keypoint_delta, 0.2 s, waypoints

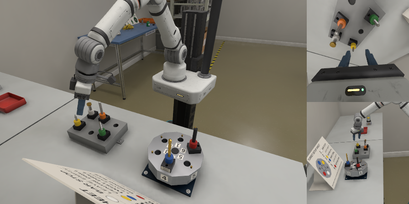R -277 371 518, -34 94 -7, 21 0 -98, 46. Camera 529, -1 56 83, 100 1 0

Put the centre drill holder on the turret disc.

R467533511499498501497499501
